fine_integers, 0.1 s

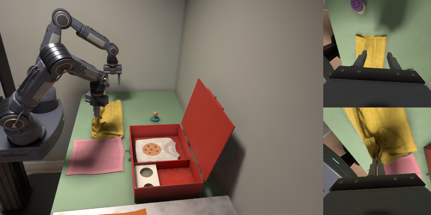R 369 -6 121, -9 4 -100, 90 -42 -9, 2. L 455 302 162, 0 0 -100, 100 0 0, 60. Base. Camera 493 -1103 815, 18 84 -51, 98 -16 7
36935,-618,12097,-25842,-16399,776,237,45524,30249,16244,22184,22224,-2,6028,0,0,0

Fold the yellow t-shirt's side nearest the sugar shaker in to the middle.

38456,-745,10423,-25780,-15425,1252,118,45544,30231,16238,22184,22224,8,6028,-3,-3,-1
